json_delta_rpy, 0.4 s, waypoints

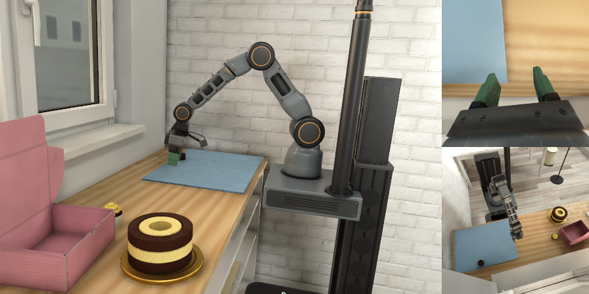R 538 87 110, 17 3 -98, -19 98 -1, 60. Base. Camera 85 1306 475, 21 -95 -23, -97 -23 5

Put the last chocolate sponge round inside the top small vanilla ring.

{"arm": {"position": {"x": 44.9, "y": -145.7, "z": -8.6}, "rotation": {"roll": 0.1, "pitch": -1.0, "yaw": -14.7}}}
